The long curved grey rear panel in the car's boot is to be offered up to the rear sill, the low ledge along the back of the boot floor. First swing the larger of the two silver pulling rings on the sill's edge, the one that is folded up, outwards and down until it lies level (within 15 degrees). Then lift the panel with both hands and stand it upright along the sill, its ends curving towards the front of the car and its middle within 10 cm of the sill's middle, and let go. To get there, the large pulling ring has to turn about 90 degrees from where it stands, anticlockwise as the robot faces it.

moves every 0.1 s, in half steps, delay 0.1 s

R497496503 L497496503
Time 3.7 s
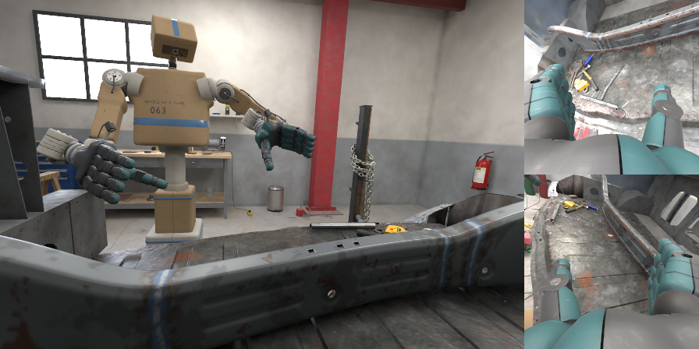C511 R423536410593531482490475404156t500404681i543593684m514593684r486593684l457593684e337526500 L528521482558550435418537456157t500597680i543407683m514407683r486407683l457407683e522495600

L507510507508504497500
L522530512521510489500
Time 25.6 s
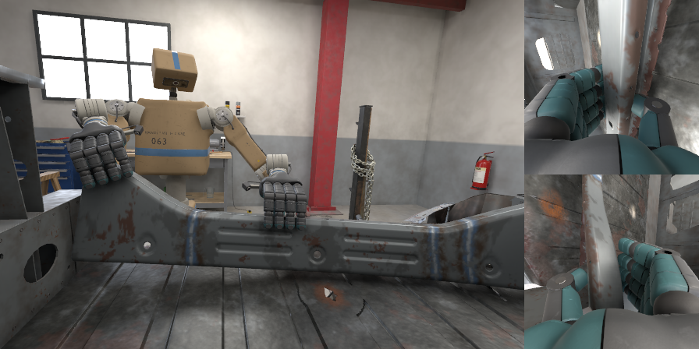C511 R407534404551566445513430429026t500468680i543521683m514521683r486521683l457521683e350552491 L518559405505548412493588547002t500517676i543489682m514489682r486489682l457489682e508550544

Rt500505500i500495500m500495500r500495500l500495500
Rt500505500i500495500m500495500r500495500l500495500
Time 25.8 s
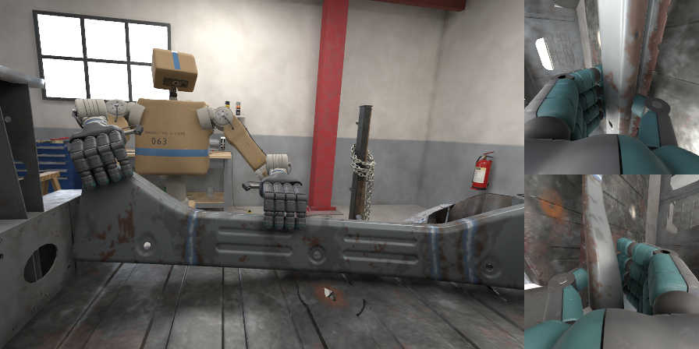C511 R407534404551566445513430429021t500471680i543518683m514518683r486518683l457518683e350552491 L518559405505548412493588547002t500517676i543489682m514489682r486489682l457489682e508550544

Rt500505500i500495500m500495500r500495500l500495500
Rt500505500i500495500m500495500r500495500l500495500
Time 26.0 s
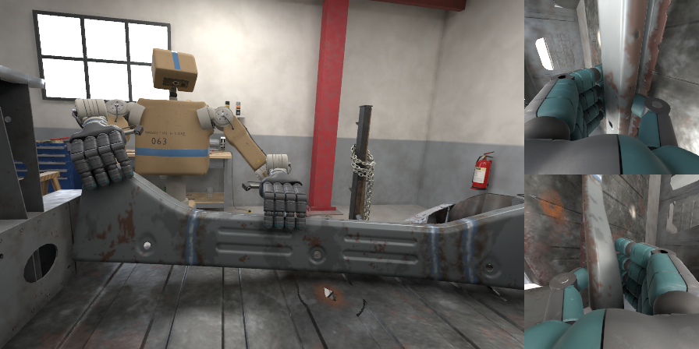C511 R407534404551566445513430429015t500473680i543515683m514515683r486515683l457515683e350552491 L518559405505548412493588547002t500517676i543489682m514489682r486489682l457489682e508550544

Rt500505500i500495500m500495500r500495500l500495500
Rt500505500i500495500m500495500r500495500l500495500
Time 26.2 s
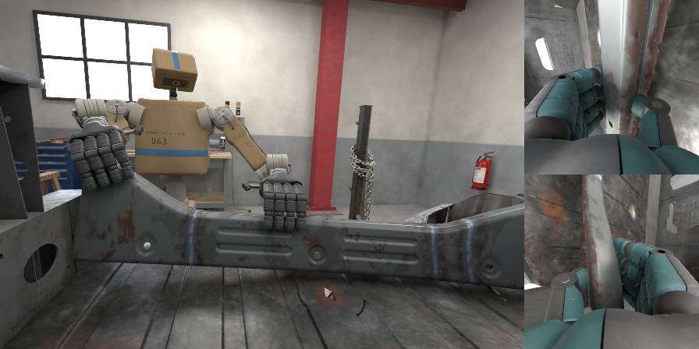C511 R407534404551566445513430429010t500476680i543512684m514512684r486512684l457512684e350552491 L518559405505548412493588547002t500517676i543489682m514489682r486489682l457489682e508550544

Rt500505500i500501500m500501500
Rt500505500m500502500
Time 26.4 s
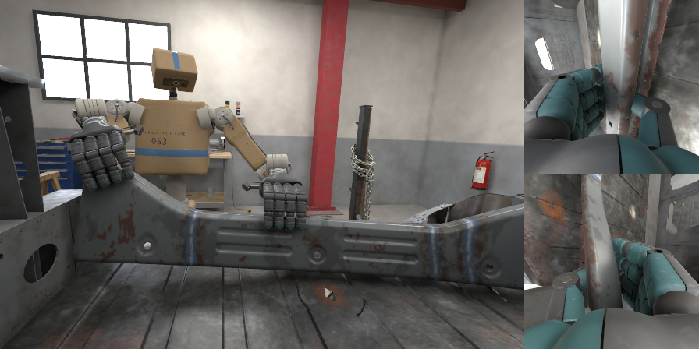C511 R407534404551566445513431429005t500479681i543510684m514510684r486510684l457510684e350552491 L518559405504548412493588547002t500517676i543489682m514489682r486489682l457489682e508550544

Rt500505498i500497499m500497499r500497499l500497499
Rt500513494i500492497m500492497r500493497l500493497
Rt500521489i500488495m500488495r500489495l500489495
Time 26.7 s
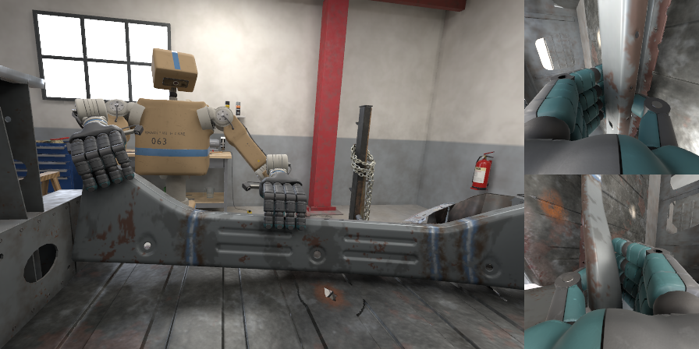C511 R407534404551566445513431429002t500481680i543509684m514509684r486509684l457509684e350552491 L518559405504548412493588547002t500517676i543489682m514489682r486489682l457489682e508550544

Rt500523489i500488495m500488495r500489495l500489495
R496496502499498501500i500488495m500488495r500489495l500489495
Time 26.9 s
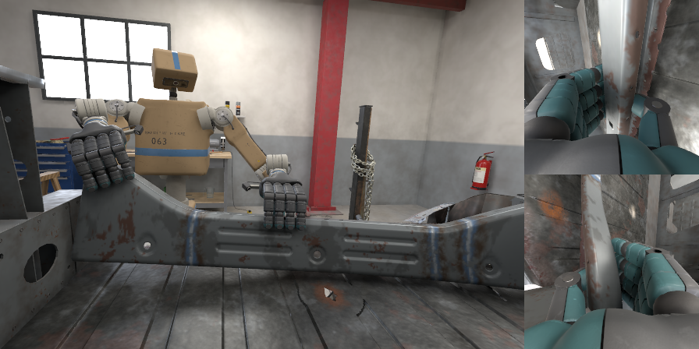C511 R407534404551566445512431429000t500483679i543508683m514508683r486508683l457508683e350552491 L518559405505547412493588547002t500517676i543489682m514489682r486489682l457489682e508550545

hold
hold
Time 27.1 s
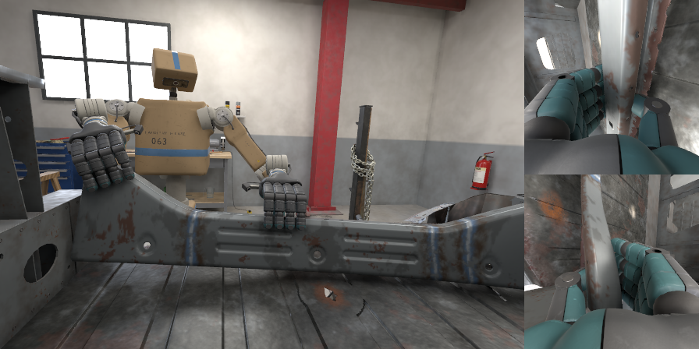C511 R407534404551566445512431429000t500483679i543508683m514508683r486508683l457508683e350552490 L518559405505547412493588547002t500517676i543489682m514489682r486489682l457489682e508550545

R496496504 L499484504
R496488504e501486496 L499476504e496488483
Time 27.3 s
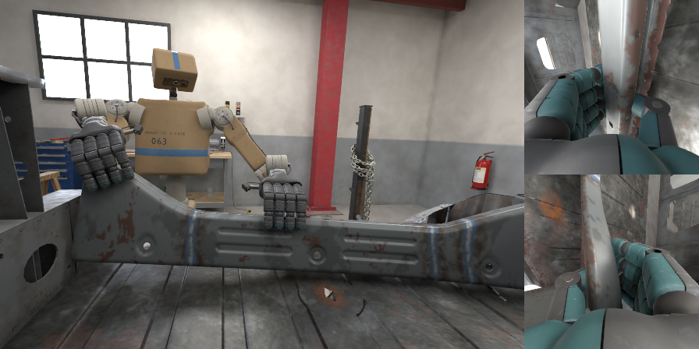C511 R407534404551566445511431429000t500483679i543508683m514508683r486508683l457508683e350552490 L518559405505547412493588547002t500517676i543489682m514489682r486489682l457489682e508550545

R496472504e501470496 L499462504e496472483
R496456504e501456496 L497444503e495458482
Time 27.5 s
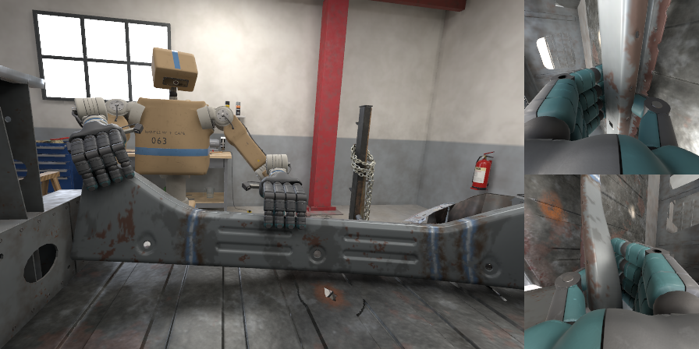C511 R407531404551566445511431429000t500483679i543508683m514508683r486508683l457508683e350549490 L518558405505547412492588547002t500517676i543490682m514490682r486490682l457490682e508548545

R493448505e500448492 L497428503e498450479
R490450505e498450490 L497424503e500448479
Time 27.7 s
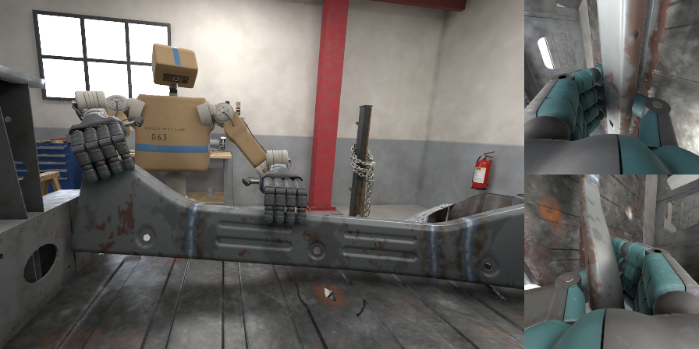C511 R408525404551566444511431429000t500483679i543508683m514508683r486508683l457508683e350544490 L518553405505548412492588547003t500518677i543490682m514490682r486490682l457490682e508543545

R490456505e498454493 L497428500e500450479
R490462505e499458499 L497436500e498452479
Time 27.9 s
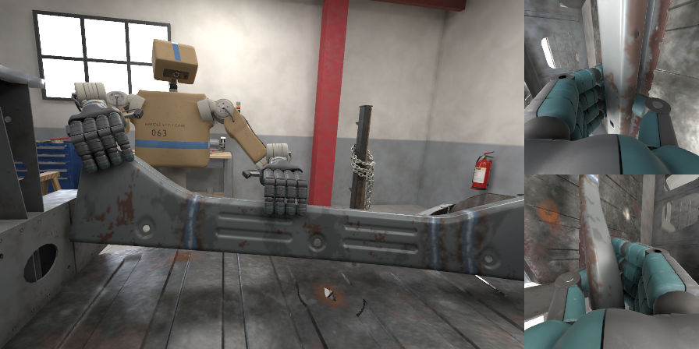C511 R408520404551566444511431429000t500483679i543508683m514508683r486508683l457508683e350539489 L518547405505548412492588547003t500518677i543490682m514490682r486490682l457490682e508539545

R492464503e499456499 L500436500e498452479
R493464505e500456500 L499436501e499452480
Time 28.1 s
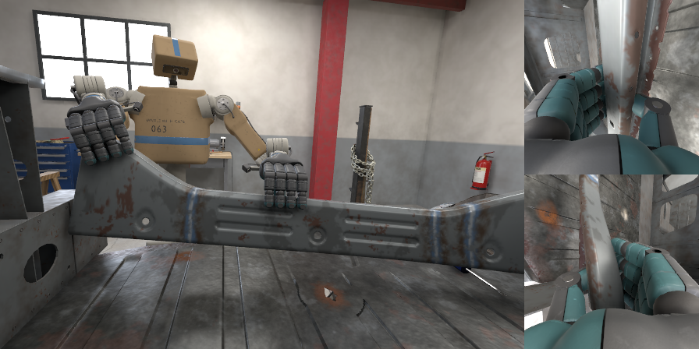C511 R407516404551566445511431428000t500483679i543508683m514508683r486508683l457508683e350534490 L518543405505548412492588547003t500519677i543490682m514490682r486490682l457490682e508534545

R492464506e500458500 L499436501e498452479
R492472506e499462504 L499446501e493456480
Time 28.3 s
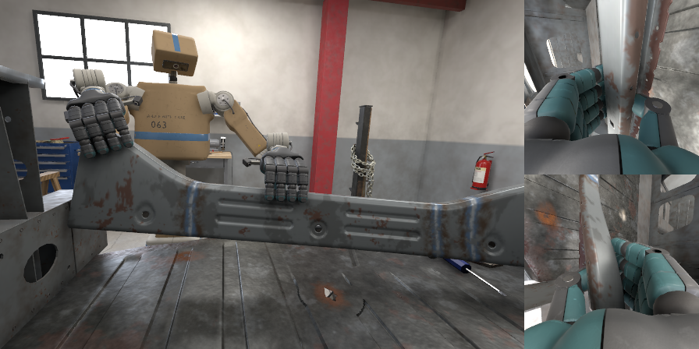C511 R408511404551566445511431428000t500483679i543508683m514508683r486508683l457508683e350530490 L518539405505548412492588547003t500519677i543490682m514490682r486490682l457490682e508530545

Re500476503 Le493472480
Rt500520491i500487494m500487494 L499474501
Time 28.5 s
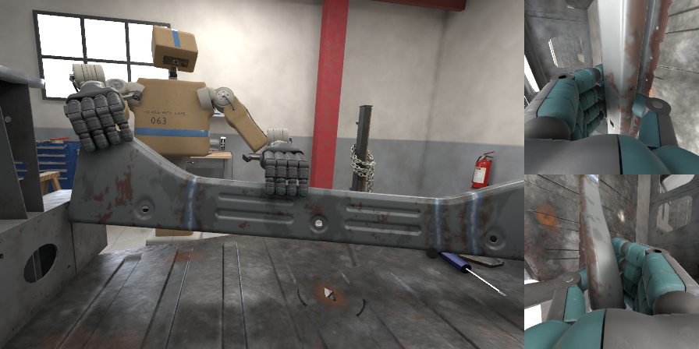C511 R408509404551566444511431428000t500483679i543508683m514508683r486508683l457508683e350527491 L518536405505547412492588547003t500519677i543490682m514490682r486490682l457490682e507527545

hold
R492500503
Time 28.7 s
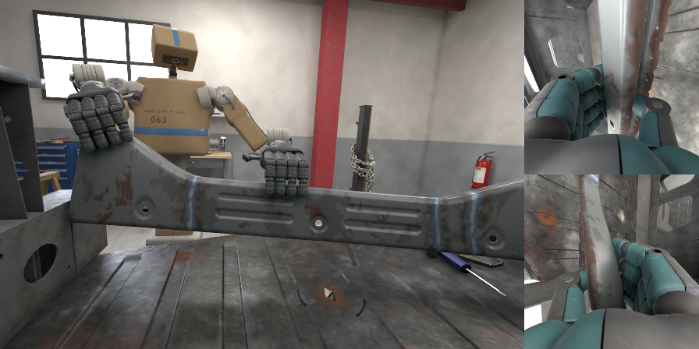C511 R408510404551566445511431428000t500483679i543508683m514508683r486508683l457508683e350527491 L518537405505548412492588547003t500519677i543490682m514490682r486490682l457490682e507527545

hold
hold
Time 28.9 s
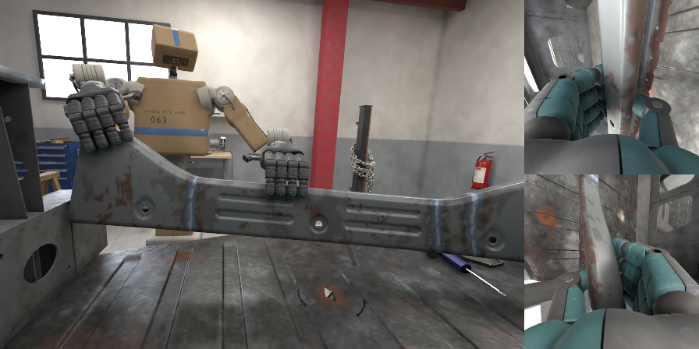C511 R408510404551566445511431428000t500483679i543508683m514508683r486508683l457508683e350527491 L518537405505548412492588547003t500519677i543490682m514490682r486490682l457490682e507527545

L497474500
Re500490506 Le492484479
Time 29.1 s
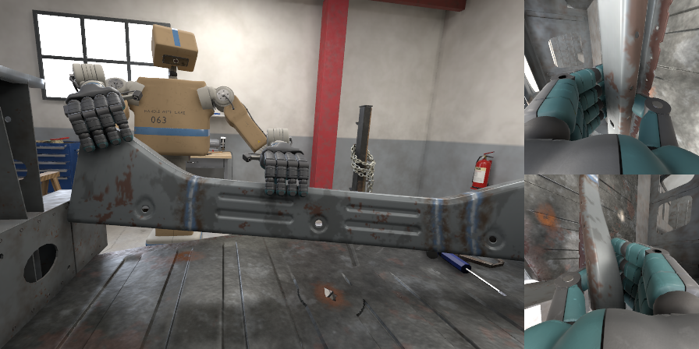C511 R407510404551566445511431428000t500483679i543508683m514508683r486508683l457508683e350527491 L518537405505548412492588547003t500519677i543490682m514490682r486490682l457490682e507527545

Re502484513 Le489476482
Re502480515 Le488472484
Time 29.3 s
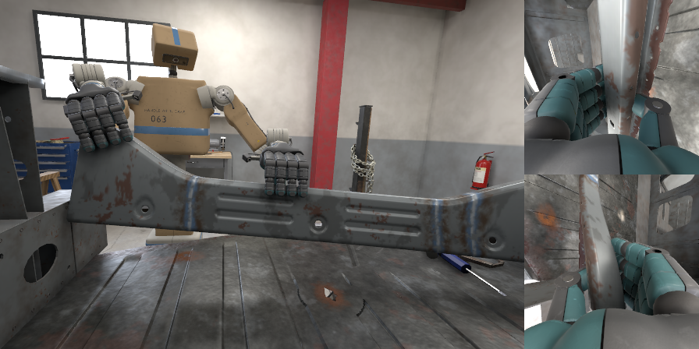C511 R408509404551566444511431428000t500483679i543508683m514508683r486508683l457508683e351526493 L518537405505548412492588547003t500519677i543490682m514490682r486490682l457490682e506525545

Re502482515 Le488474484
Re501484511 L499474501e491474483
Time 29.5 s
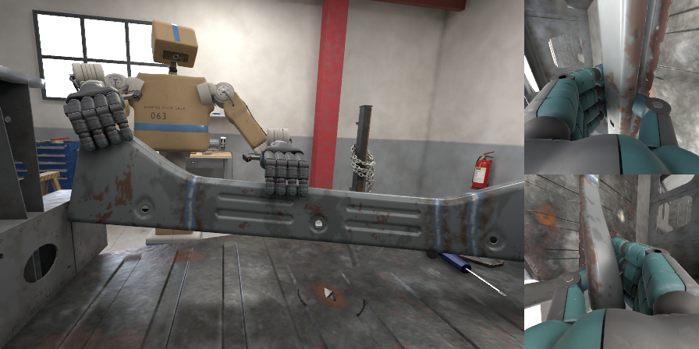C511 R408509404551566444511431428000t500483679i543508683m514508683r486508683l457508683e351524495 L518537405505547412492588547003t500519677i543490682m514490682r486490682l457490682e504523546

Le492482479
hold
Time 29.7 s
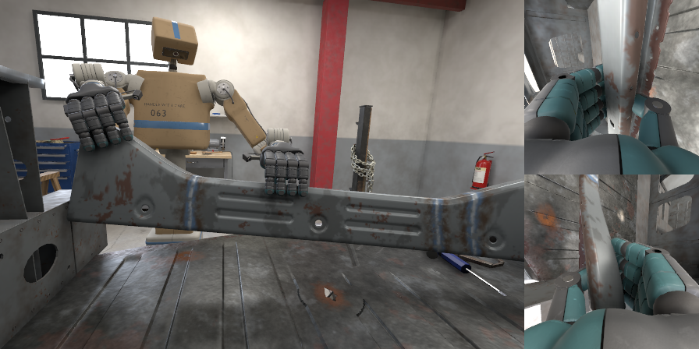C511 R407509404551566444511431428000t500483679i543508683m514508683r486508683l457508683e351523496 L518537405505547412492588547003t500519677i543490682m514490682r486490682l457490682e504522546

L499476501
hold
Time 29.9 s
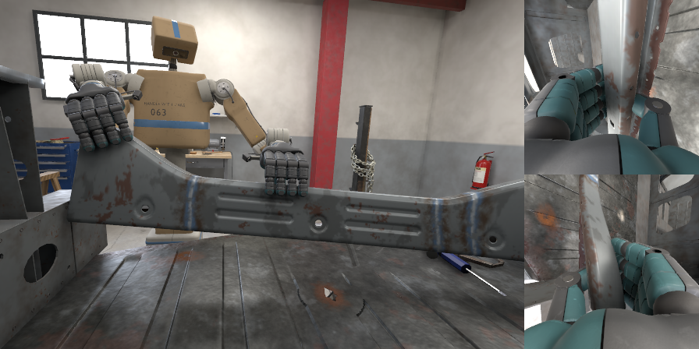C511 R407510404551566444511431428000t500483679i543508683m514508683r486508683l457508683e351523496 L518537405505548412492588547003t500519677i543490682m514490682r486490682l457490682e503522546

hold
hold
R486508509501496501500 L496474507504498496500
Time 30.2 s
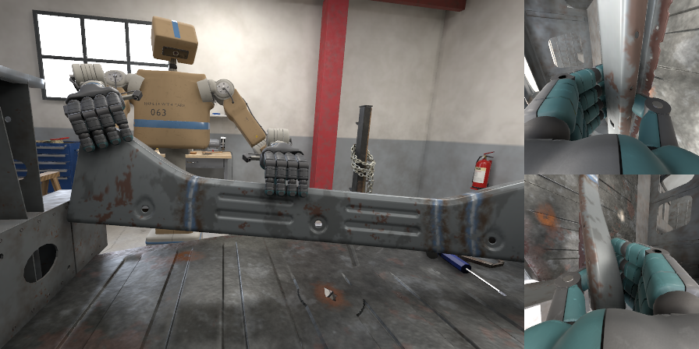C511 R408510404551566444511431428000t500483679i543508683m514508683r486508683l457508683e351523496 L518537405505548412492588547003t500519677i543490682m514490682r486490682l457490682e504522546

R484518512507496501500 L494476513507498495500
R478526515511498499500 L491478519511498494500
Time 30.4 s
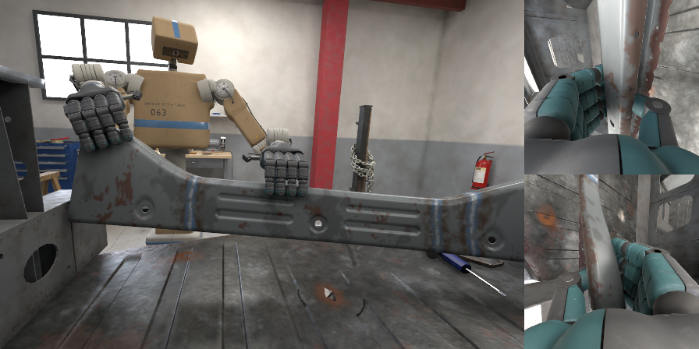C511 R407511404551567446510433427000t500483679i543508683m514508683r486508683l457508683e350523496 L518538406505549413493587549003t500519677i543490682m514490682r486490682l457490682e504522547

R475532518513498498500 L488480522514498494500
R471538520515498498500 L487482526515498492500
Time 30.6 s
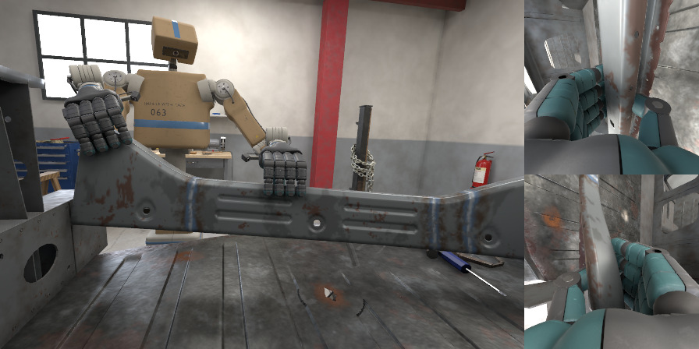C511 R406513406552569449509437423000t500483679i543508683m514508683r486508683l457508683e347524496 L517538409506553415495585552003t500519677i543490682m514490682r486490682l457490682e504522547

R471540523520498496500t500519491m500486493 L486482530515498492500
R469542531520498496500 L485482540515498492500
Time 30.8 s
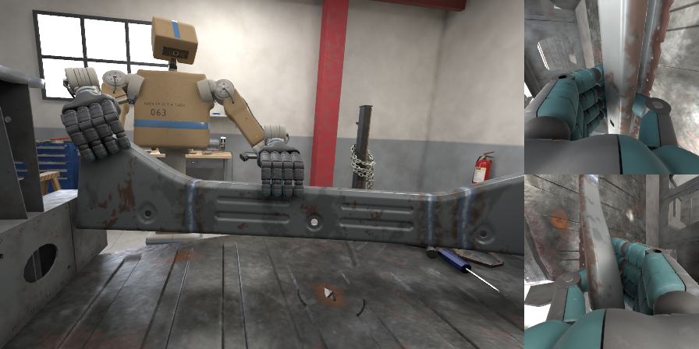C511 R404517407553571454507442419000t500483679i543508683m514508683r486508683l457508683e344525496 L515539411507557418497582557004t500520678i543490682m514490682r486490682l457490682e504522548

R468542541518496498500 L484484550515498492500
R471530552511496499500 L484482562
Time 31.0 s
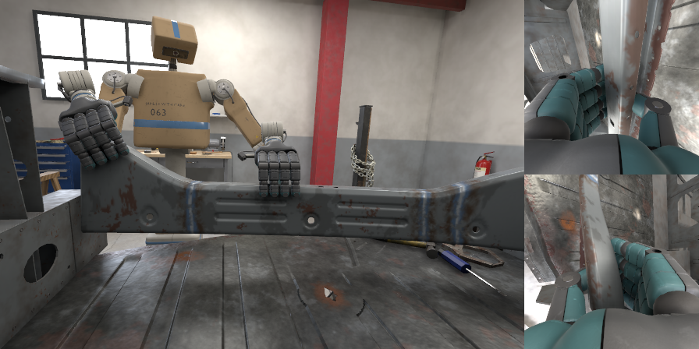C511 R401522411555573459505449414000t500483678i543508683m514508683r486508683l457508683e340527498 L513540416507562422498578562005t500520678i543490682m514490682r486490682l457490682e504523550

R477518561504496501500 L488480570504496496500
R482510567 L491480575
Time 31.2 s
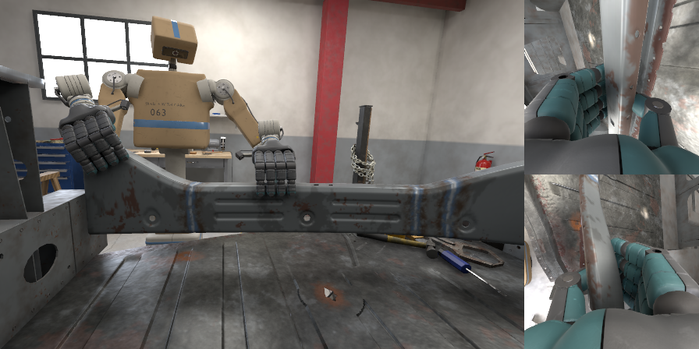C511 R399524416555574463505452412000t500483678i543508683m514508683r486508683l457508683e340529502 L512541423508564424499577564005t500521678i543490682m514490682r486490682l457490682e506523556

R482506567497494503500 L491480575
R483506563497492503500 L491482573499494499500t500478490
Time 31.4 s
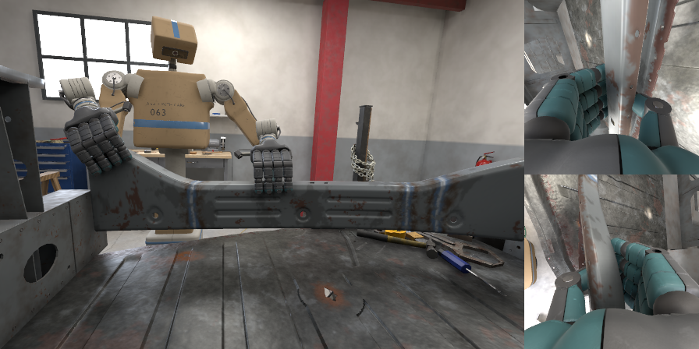C511 R398525423556574463505452412000t500483679i543508683m514508683r486508683l457508683e341532507 L511541431509564424499577564006t500522679i543490682m514490682r486490682l457490682e507523564

R483506557497490503500 L491482573t500477490
R484506550494486503500 L488482573500492500500
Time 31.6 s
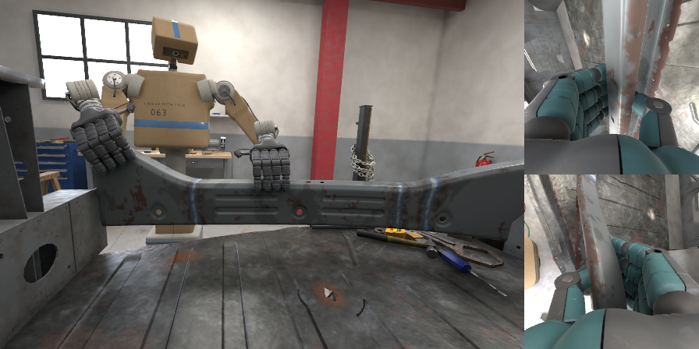C511 R397525430556575463505453412001t500482678i543509684m514509684r486509684l457509684e342534511 L510541439510563423498577564007t500523679i543490682m514490682r486490682l457490682e509521572

R486506542494484503500t500519492i500485493 L489482574500490500500
R489506530494482503500 L488484576501486499500
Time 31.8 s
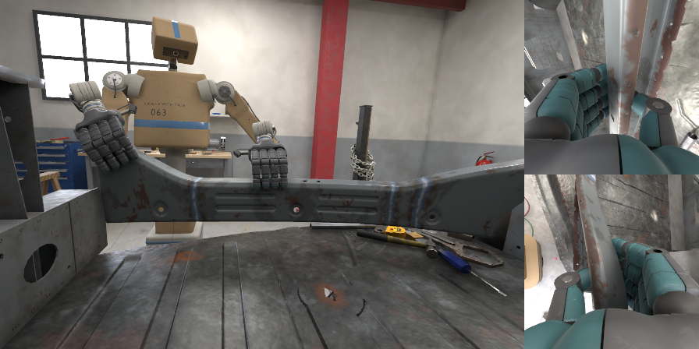C511 R396526434556575464508452412001t500482678i543509684m514509684r486509684l457509684e342535514 L509541446512563423497577563007t500523679i543490682m514490682r486490682l457490682e510520580

R491506522494478503500 L486486574500484500500
R492508512493476502500 L485488573500482500500
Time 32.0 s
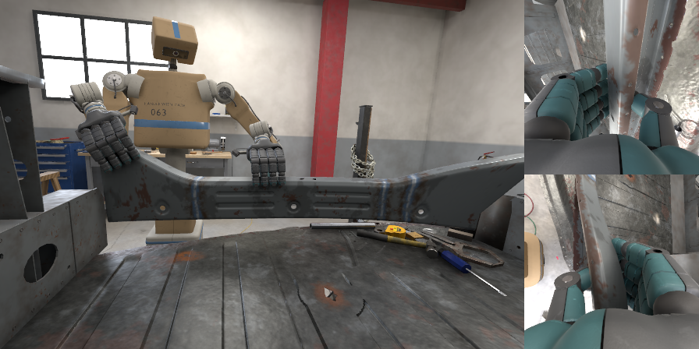C511 R396526437558575467511452413001t500482678i543509684m514509684r486509684l457509684e340536514 L507541455516563424494578563007t500523679i543490682m514490682r486490682l457490682e509519587

R493510507493474502500 L482488573500480500500
R493510505492474503500 L481490572500478500500
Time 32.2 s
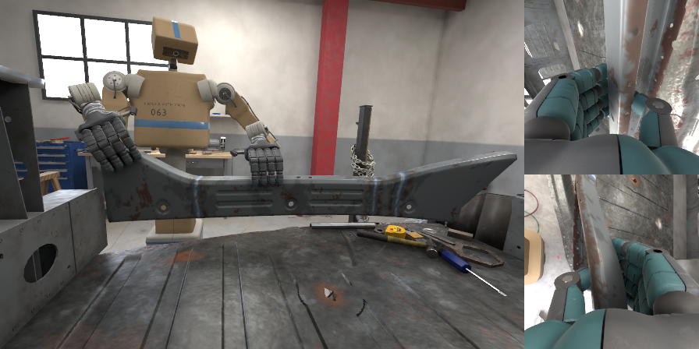C511 R396527438560574470517452414001t500482679i543509684m514509684r486509684l457509684e337536513 L506542462520562424490578562007t500523679i543490682m514490682r486490682l457490682e505520594

R494510503492474503500 L479494570499478501500
R496516502492474503500 L479500570499480501500
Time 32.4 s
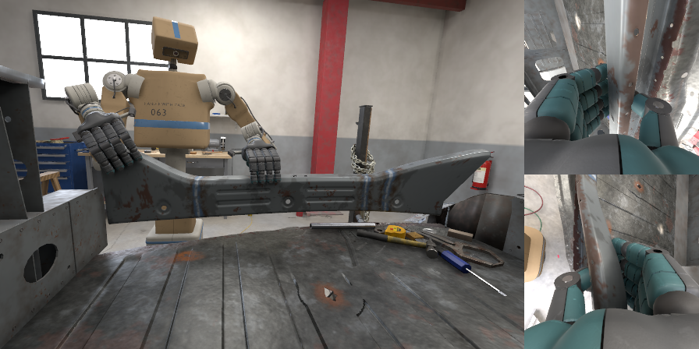C511 R396528438562574474523451416001t500482679i543509684m514509684r486509684l457509684e335535512 L504543470526562426486579560007t500523679i543490682m514490682r486490682l457490682e498524601

R497526500492476503500 L480510566499480501500
R497542497493480505500 L484526547501484501500
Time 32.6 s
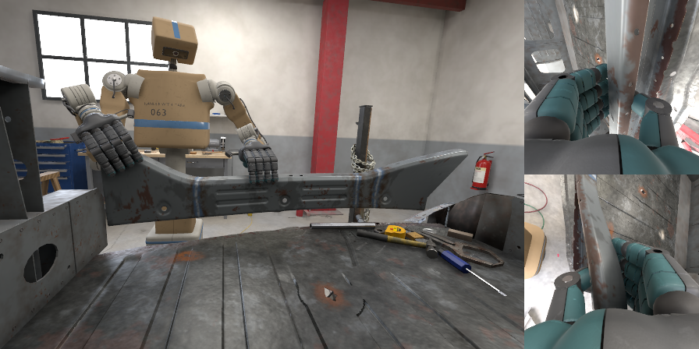C511 R396530438563574478529451418001t500482679i543509684m514509684r486509684l457509684e334535512 L502545477530561427482579558007t500523679i543490682m514490682r486490682l457490682e487527608

R493556496493484505500 L489542527503488503500
R491558495 L496544510
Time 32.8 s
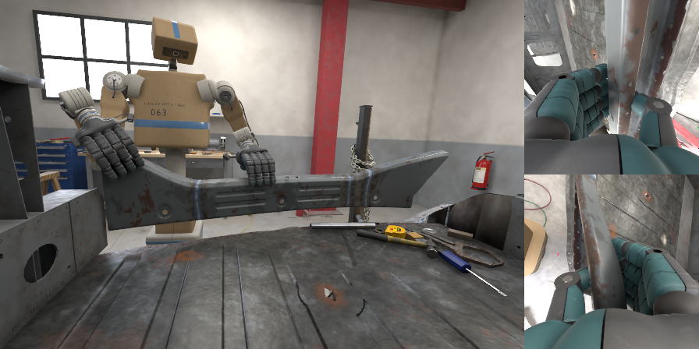C511 R397534438564575480533451420001t500482679i543509684m514509684r486509684l457509684e335536513 L501551481533561428479579557007t500523679i543490682m514490682r486490682l457490682e475531610

R491554495494492503500 L499538504
R491544498 L500524503
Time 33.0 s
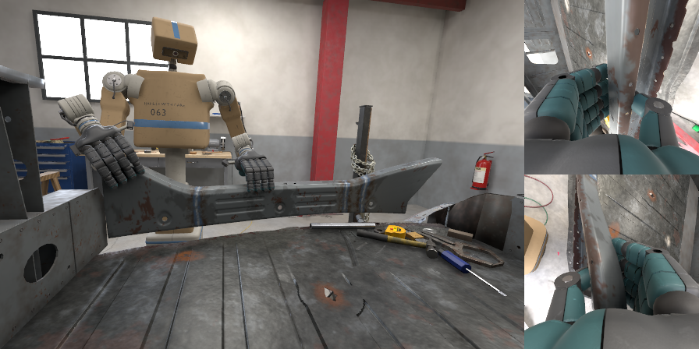C511 R397541437564575481534451420001t500482679i543509684m514509684r486509684l457509684e336537516 L500558481534561428478579557007t500523679i543490682m514490682r486490682l457490682e470532611

R490532499 L499512504504496501500
R487518502493492505500 L497496506
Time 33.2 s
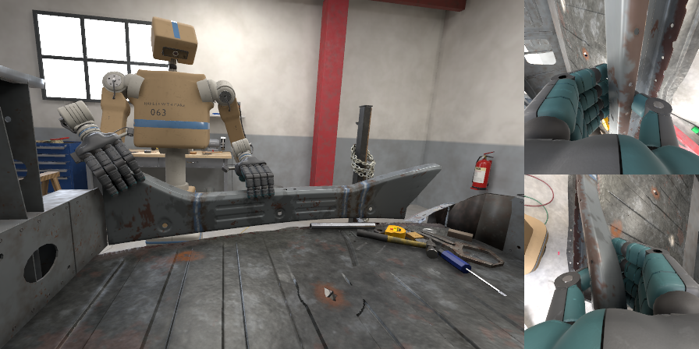C511 R398545436563575481534451420001t500482679i543509684m514509684r486509684l457509684e336537517 L501562481534561428478579557007t500523679i543490682m514490682r486490682l457490682e468533611

hold
L499480504
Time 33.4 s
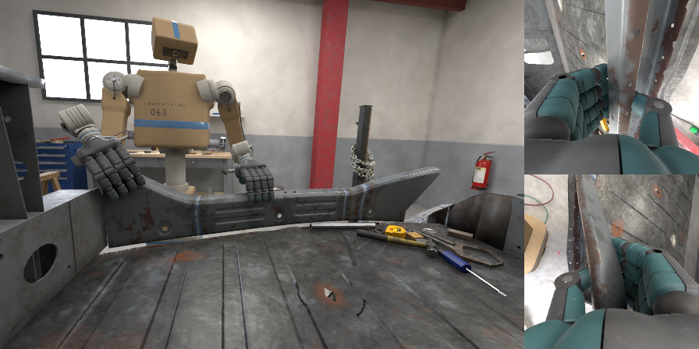C511 R398546436563576482535451420001t500482679i543509684m514509684r486509684l457509684e336537517 L500563481534562429477579558007t500523679i543490682m514490682r486490682l457490682e467533611

hold
R489502501 L500482503
R489506498 L499486501500496500500
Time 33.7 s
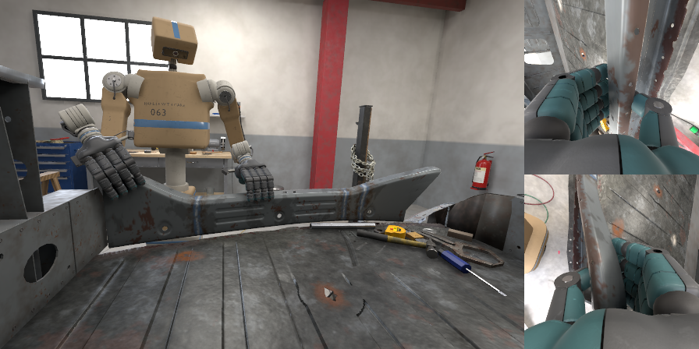C511 R398546436563576482535451420001t500482679i543509684m514509684r486509684l457509684e336537517 L500563481534562429477579558007t500523679i543490682m514490682r486490682l457490682e467533611

R489508498492492500500 L499490501
R487510496 L499492501500496500500
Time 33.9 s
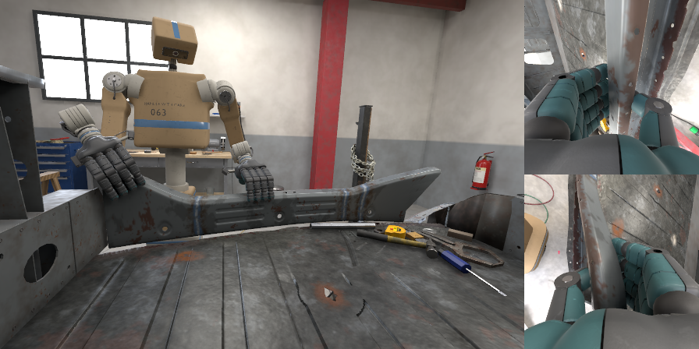C511 R398547436563576482535451420001t500482679i543509684m514509684r486509684l457509684e336537517 L501564481534561429477579557007t500523679i543490682m514490682r486490682l457490682e466533611

R487512496490492502500t500519493i500484492m500484492 L499492501499496499500
R488510495 L499492501
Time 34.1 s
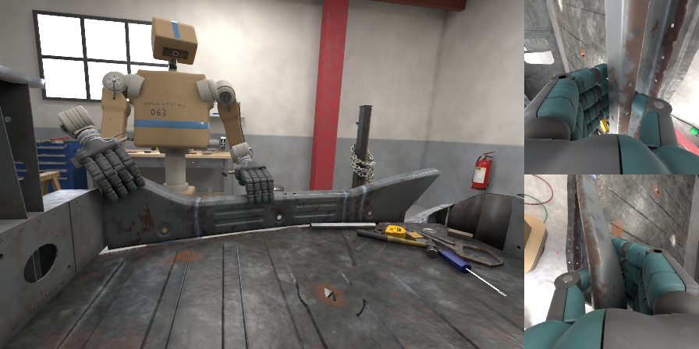C511 R398547435563575481535450421001t500482679i543509684m514509684r486509684l457509684e336538518 L500565481534561428477579556007t500523679i543490682m514490682r486490682l457490682e464533611

R489510498490492502500 L497492503500496500500
R490508496 L499492501500496500500
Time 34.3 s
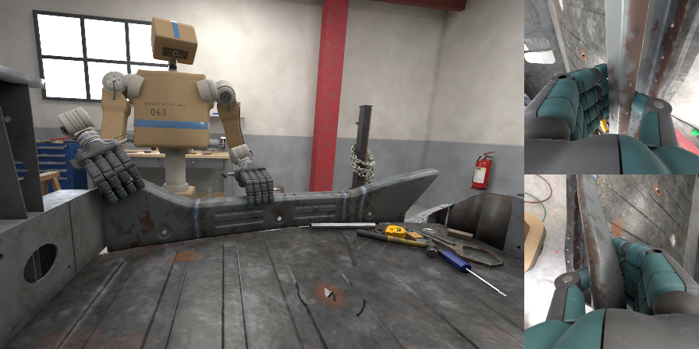C511 R398548435563575481535450421001t500482679i543509684m514509684r486509684l457509684e336538518 L500566480534560428477580556007t500523679i543490682m514490682r486490682l457490682e463534611

R490510496490492502500 L499492501500496500500
R488510495 L499492501500496500500
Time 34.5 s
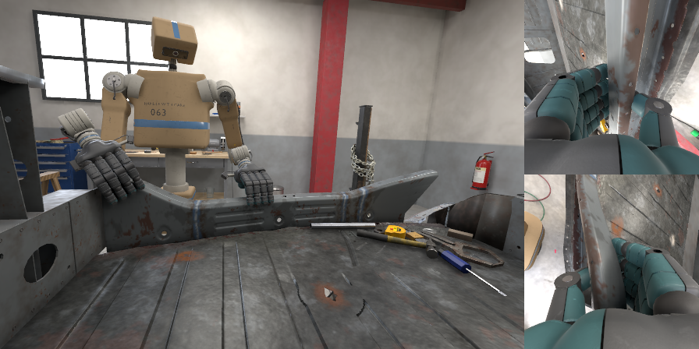C511 R398549434563575480536449422001t500482679i543509684m514509684r486509684l457509684e337538518 L500568480535559427477580555007t500523679i543490682m514490682r486490682l457490682e462534611

R487510496492492500500 L499490501499496499500
R487510499 L499492501
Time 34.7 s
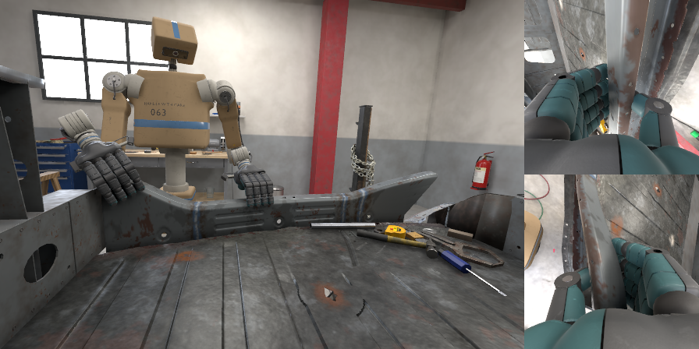C511 R398550434563575479536448422001t500482679i543509684m514509684r486509684l457509684e336538519 L500569480535559427477581554007t500523679i543490682m514490682r486490682l457490682e460534610

R487510499 L497492503
R489510501 L499492504
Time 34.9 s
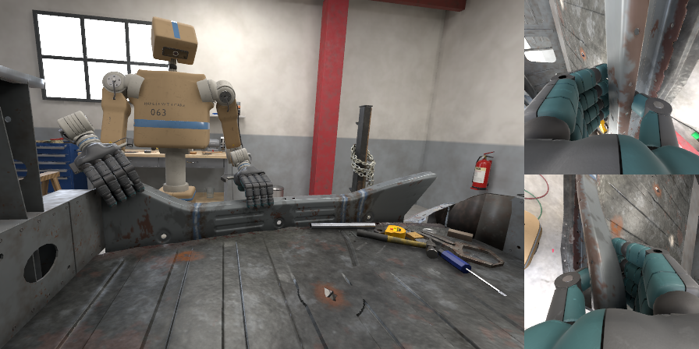C511 R398551433564574479536448423001t500482679i543509684m514509684r486509684l457509684e336538519 L500570479535558427477581553007t500523679i543490682m514490682r486490682l457490682e459535610

R489508501 L500492503
R487510502 L499492504
